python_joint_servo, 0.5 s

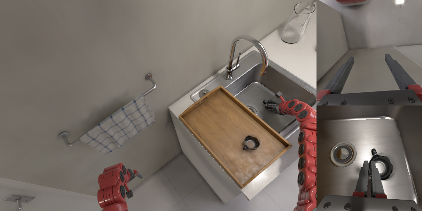R joints 77 30 -11 -4 30 -17 123, 565 -713 795, 56 -12 -82, -21 -98 0, 6. L joints 52 35 -34 4 14 -36 19, 654 168 933, 0 0 -100, 0 100 0, 80. Torso joints 598. Camera 339 -16 1924, 51 -14 -85, -56 -81 -20
right.servo_j([1.343, 0.520, -0.196, -0.067, 0.525, -0.294, 2.144])
right.gripper.move(0.006)
left.servo_j([0.910, 0.604, -0.588, 0.064, 0.236, -0.637, 0.334])
left.gripper.move(0.080)
torso.move(0.598)

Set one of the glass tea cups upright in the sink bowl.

right.servo_j([1.329, 0.515, -0.186, -0.065, 0.523, -0.293, 2.136])
left.servo_j([0.910, 0.603, -0.588, 0.063, 0.235, -0.636, 0.334])
